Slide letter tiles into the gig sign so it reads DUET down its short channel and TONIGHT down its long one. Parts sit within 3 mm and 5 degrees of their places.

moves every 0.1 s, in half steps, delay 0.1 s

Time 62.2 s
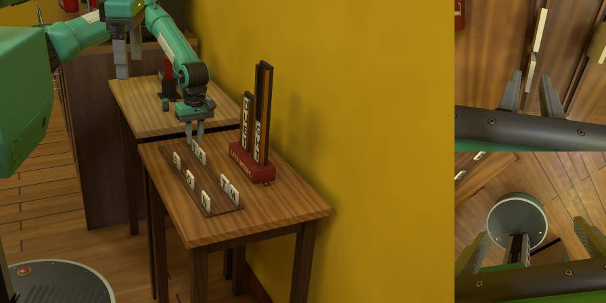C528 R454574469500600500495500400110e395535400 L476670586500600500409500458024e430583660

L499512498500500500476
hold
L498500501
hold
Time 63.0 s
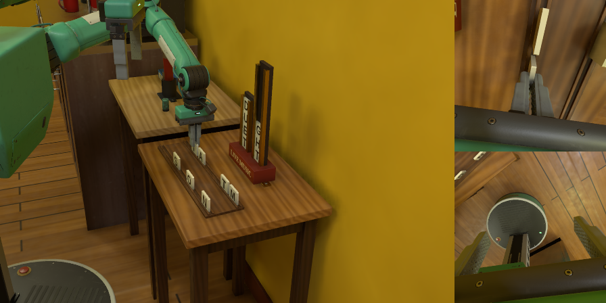C528 R454574469500600500495500400110e395535400 L476672586499600500409500458005e430584660

L500454500
L504436499e492470499
L509422495e493464495
L519408489502502499500e500462487
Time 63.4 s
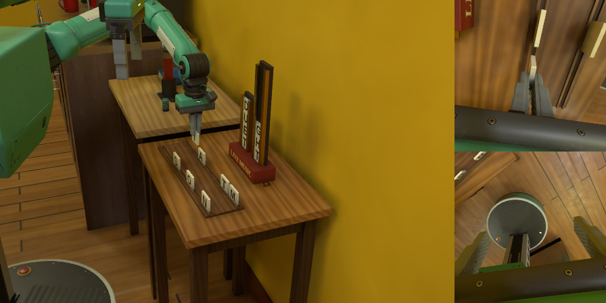C528 R454574469500600500495500400110e395535400 L477661586500600500409500458005e428580660

L527396483e506460479
L536388475500502500500e513454468
L542384470500504500500e518450459
L547382466
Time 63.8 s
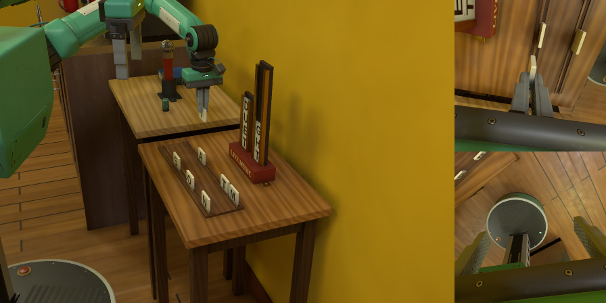C528 R454574469500600500495500400110e395535400 L484639582500600500409500459005e428571657

L550382460500502500500
L555384457500502500500
L558386457500504500500
L562392459e533458421
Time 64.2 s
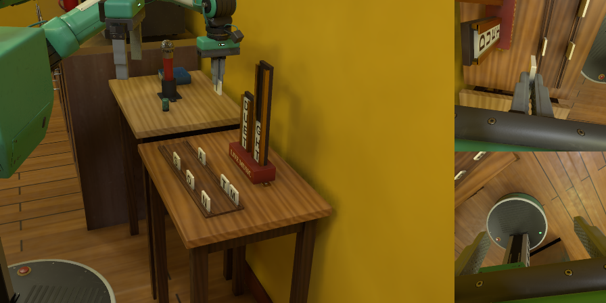C528 R454574469500600500495500400110e395535400 L494617575500600500408500461005e434562645

L565402459502502499500
L563414460502502499500
L563428463
L561446470
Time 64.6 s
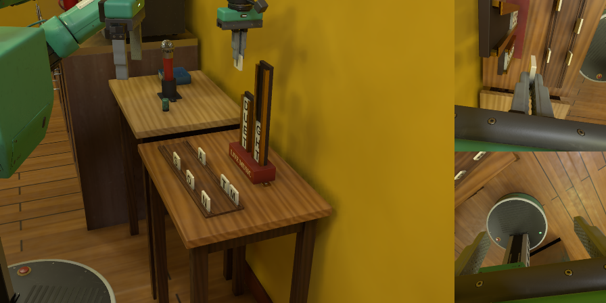C528 R454574469500600500495500400110e395535400 L509594565499600500407499463005e440554628

L558464475
L551486483
L542500488
L523504496
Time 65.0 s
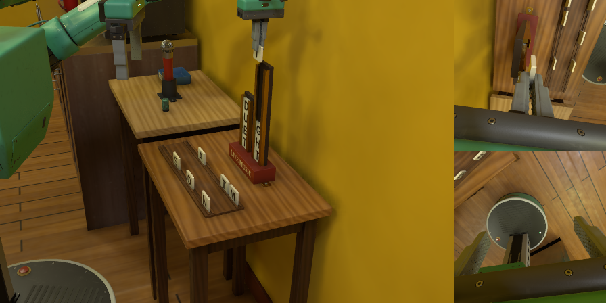C528 R454574469500600500495500400110e395535400 L521588559499600500407499463005e446553612

L506502501
hold
hold
hold
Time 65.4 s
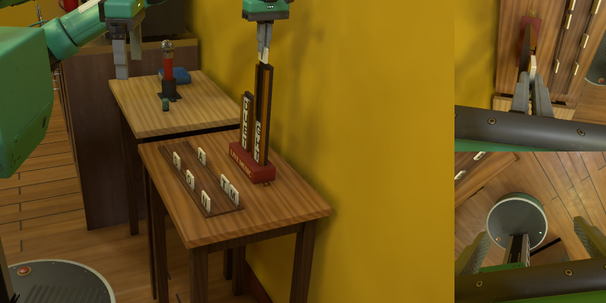C528 R454574469500600500495500400110e395535400 L523588559500600501407500463005e448554609

hold
hold
L497498503
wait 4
L497502500499498498500
L497512500
L498520501
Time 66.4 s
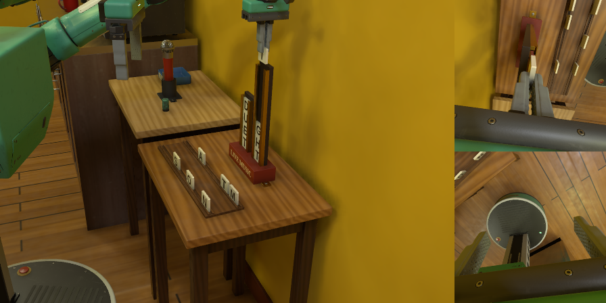C528 R454574469500600500495500400110e395535400 L523589559500600500407500462005e448554609

L500526503
L498526504
L497520503
L497512500
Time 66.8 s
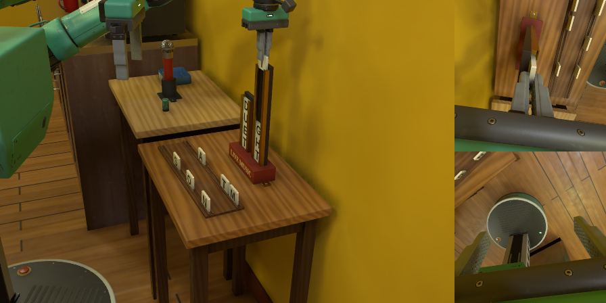C528 R454574469500600500495500400110e395535400 L524595559500600500407500462005e448556611

hold
hold
hold
L497498503
hold
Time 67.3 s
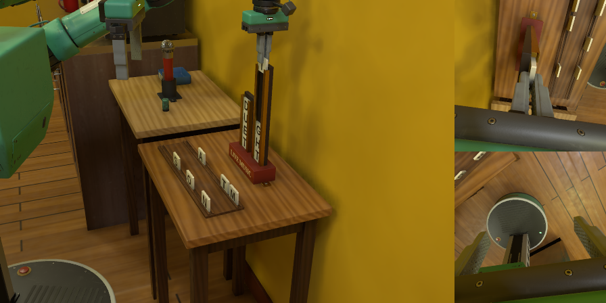C528 R454574469500600500495500400110e395535400 L524596559500600500407500462005e448557612

hold
L497498503
hold
hold
L497498503500500500519
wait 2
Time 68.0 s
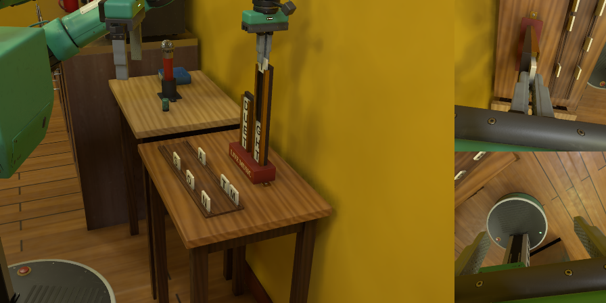C528 R454574469500600500495500400110e395535400 L524596559500600500407500462015e448557612

hold
L497492500
L497484500
L492478496
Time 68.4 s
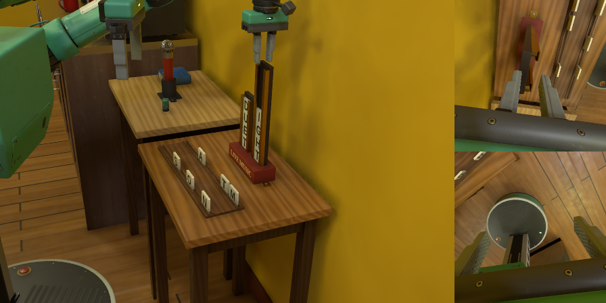C528 R454574469500600500495500400110e395535400 L524595559500600500408500462024e448557612

L481482487e497486490
L471492478
L462504467
L458520459
